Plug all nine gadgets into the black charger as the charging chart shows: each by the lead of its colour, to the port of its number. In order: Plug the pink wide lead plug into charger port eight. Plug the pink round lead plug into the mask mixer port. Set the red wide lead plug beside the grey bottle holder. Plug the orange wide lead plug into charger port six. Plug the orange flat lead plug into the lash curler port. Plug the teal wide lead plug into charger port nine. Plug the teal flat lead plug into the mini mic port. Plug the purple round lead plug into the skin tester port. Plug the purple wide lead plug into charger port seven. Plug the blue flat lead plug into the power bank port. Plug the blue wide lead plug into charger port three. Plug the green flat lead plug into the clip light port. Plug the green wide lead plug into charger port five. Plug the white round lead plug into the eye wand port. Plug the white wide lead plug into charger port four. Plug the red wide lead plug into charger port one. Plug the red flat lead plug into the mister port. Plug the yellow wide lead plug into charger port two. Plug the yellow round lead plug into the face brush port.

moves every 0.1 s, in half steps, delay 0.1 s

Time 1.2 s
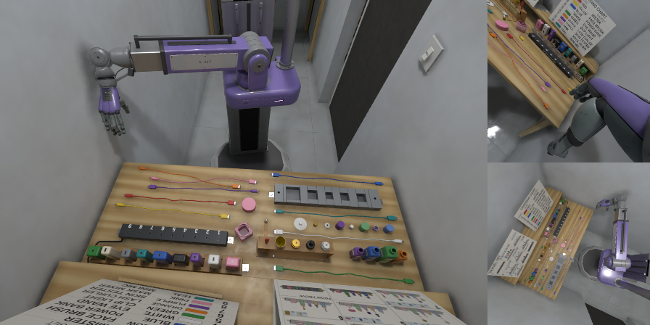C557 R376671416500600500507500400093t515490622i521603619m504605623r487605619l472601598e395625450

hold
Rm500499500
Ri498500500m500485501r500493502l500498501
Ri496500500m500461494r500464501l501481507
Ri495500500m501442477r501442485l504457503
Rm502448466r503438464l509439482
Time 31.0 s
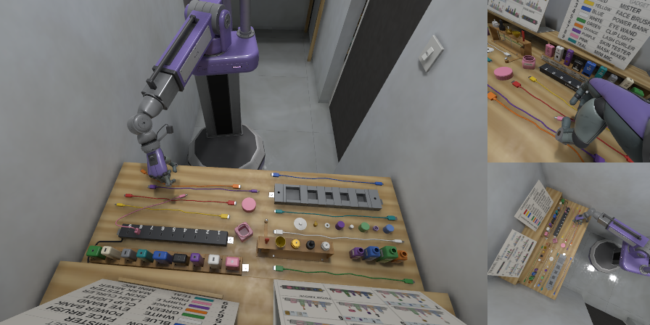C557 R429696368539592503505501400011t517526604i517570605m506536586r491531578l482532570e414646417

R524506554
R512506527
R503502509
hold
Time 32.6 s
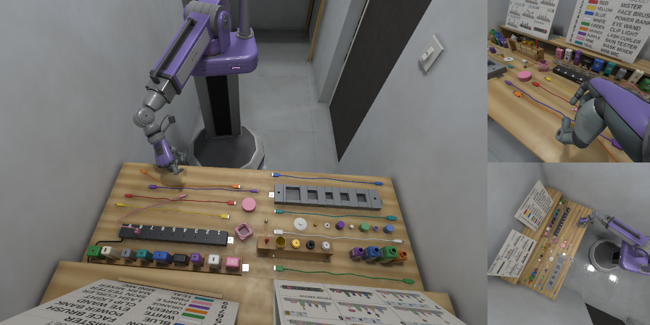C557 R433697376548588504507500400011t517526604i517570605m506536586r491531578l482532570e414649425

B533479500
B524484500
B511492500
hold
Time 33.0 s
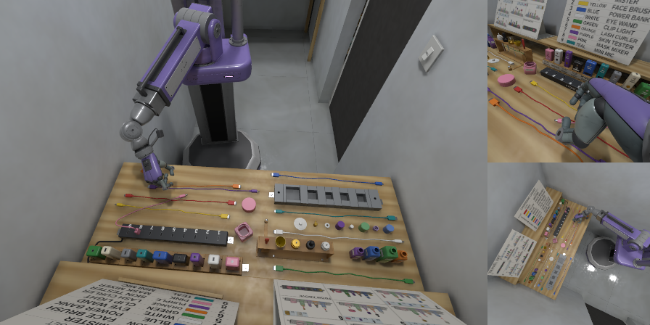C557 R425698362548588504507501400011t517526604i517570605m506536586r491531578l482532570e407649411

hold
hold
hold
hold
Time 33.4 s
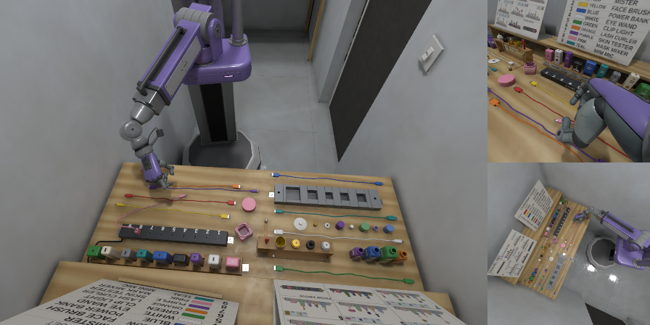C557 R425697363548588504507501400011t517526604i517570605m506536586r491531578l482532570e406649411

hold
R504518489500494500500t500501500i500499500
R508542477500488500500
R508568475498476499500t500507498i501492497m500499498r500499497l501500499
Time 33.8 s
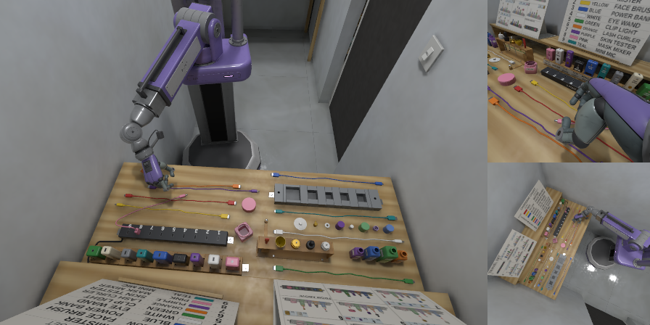C557 R426699362548588505509501400011t517526604i517569605m506536586r491531578l482532570e406650409

R509586480498468499500t500502500i500498500m500500501r500500499l500500501
R504576489500476500500t501504499i501496499m500500499r500500499l501500500
R501552496500488500500t501509497i501492496m500499497r500499496l501499497
R499524502t500498501i500500501m500501501r500500501l500500501
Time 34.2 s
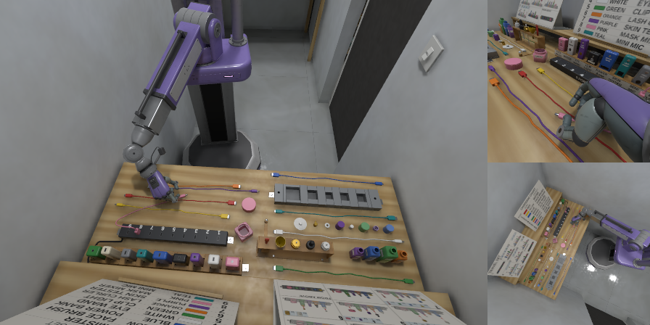C557 R427716358547587514528500404004t518531603i518565604m506536586r491531578l482532570e403664399

Rt499497502i499503502r500500501
hold
hold
R500508494t500499500
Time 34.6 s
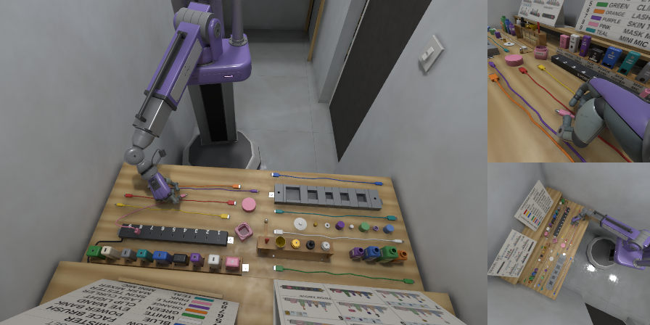C557 R427718358546587514529500404005t517530604i518565605m506537587r492531578l482532570e403667398

R502518488
R501524490
R501522498
R500516500
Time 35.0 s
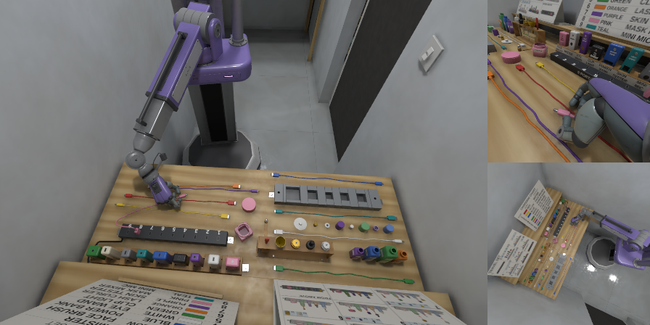C557 R428722356546587514529500404007t517529604i518566605m506537587r492531578l482532570e403670396

R499510502
R499506502
hold
Rt500502500i500499500
Rt500505500i500496500
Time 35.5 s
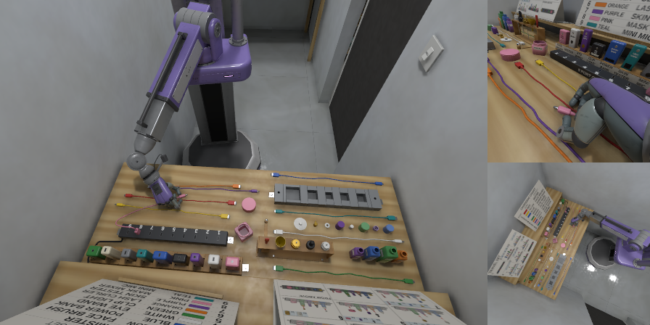C557 R428724356546588514528500404007t517529604i518566604m506537587r492531578l482532570e403672396

hold
Ri501496500
Ri500496500
Ri500496500
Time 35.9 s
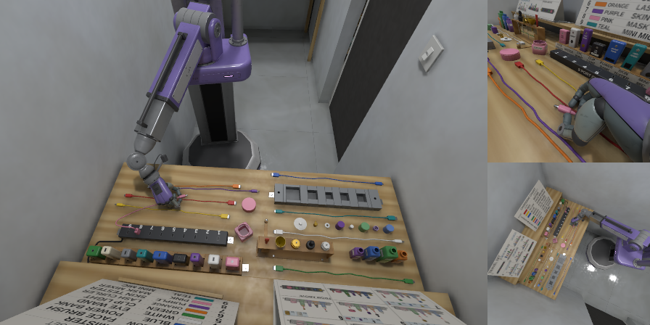C557 R428724356546588514528500404001t518533604i519562604m506537587r492531578l482532570e403672396

Rt499502500i500496499
Ri501496499
Rt499499500i500499500
Rt500502499i501497498m500499499r500500499l501500500
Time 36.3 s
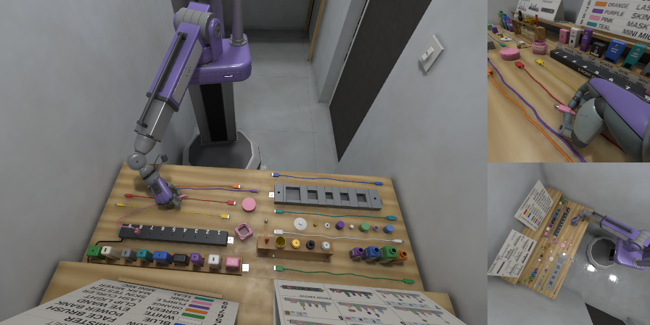C557 R428724356546588514528500404000t518534603i519559604m506537587r492531578l482532570e403672396

Rt500505498i501495497m500498496r500499496l501500497
R500500500t500507498i501493497l502499496
Rm500498496r500499496
Ri501493496m500498496r500499496l502499496
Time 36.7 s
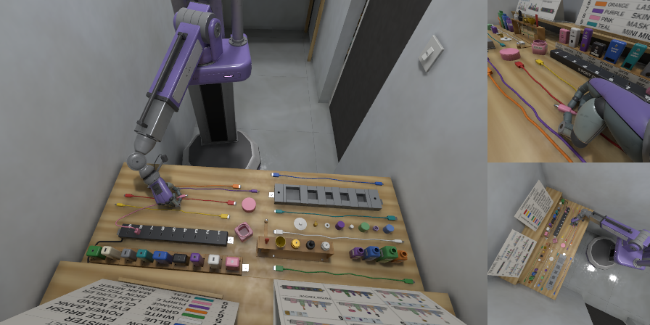C557 R428724356546588514528500404000t519535603i519558604m507535584r492530575l483531567e403673396

Rt500507497m500498496r500499496l501499496
Rm500499496r500499496
Rm500499496r500499496l501499496
R500498500t500508496i502492495m500499496r500499496l501500497
R499486497t500510495i502489494m500499496r500499496
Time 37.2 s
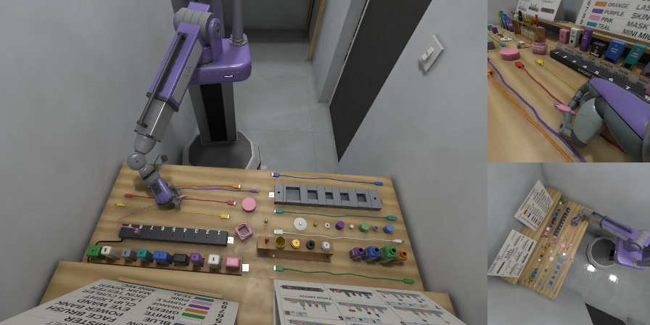C557 R428724356546588514528500404000t519536604i519558604m507533579r492529571l484530562e403672396

R495470496t500509495i502490494m500499496r500499496l500501498
R492446493499502504500t500506497i501493496m500499496r500499496
R487426487498502512500t500505498i501494497m500500496r500500496l500501498
R482406477500504525500
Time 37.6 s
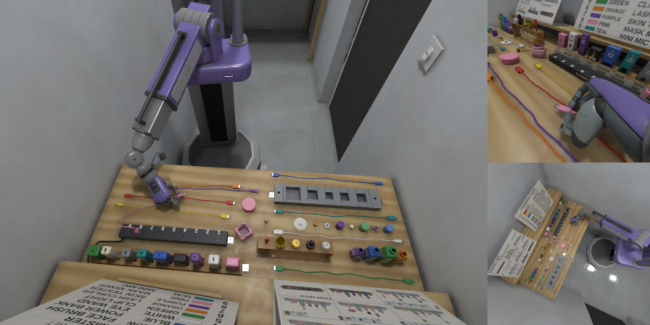C557 R427718355545588513528500404000t518536604i519558604m507532574r492528567l483530558e402667396

R478396470498508537500t500505497m500501498
R475396460497510547500t501506496i502493495r500501498
R472400453497510554500t501507496i502491495
R466410444497510558500t501508495i502490494m500500499r500501498
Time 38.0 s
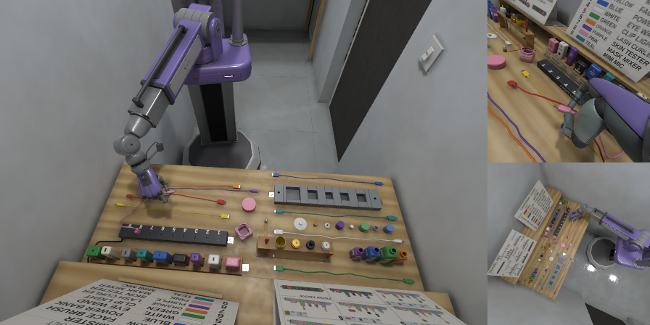C557 R421698349522597510522505403000t518536604i519558605m507532571r492528565l483531557e409644393

R463424439497510560500t501509495
R458436431495512559500t501510494i502489493
R453448427495512559500t501511494
R446464423496510562500
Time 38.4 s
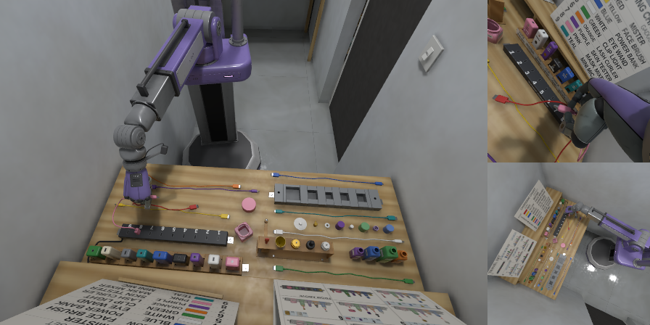C557 R413682337485599508512510401000t518536604i519558604m507532570r492529564l483531557e420627383

R439478418496510562500
R432494418495510559500
R425508420496510558500
R419526427497510554500
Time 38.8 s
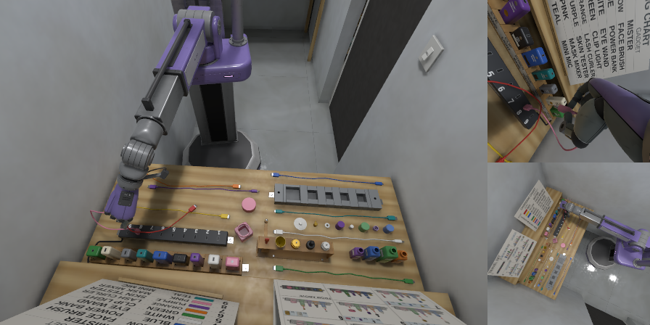C557 R399675320446584509499510400000t518536604i519558604m507532570r492529564l483531557e428629366

R414540436497508547500
R411552449497504533500
R409558463498502518500
R418554479
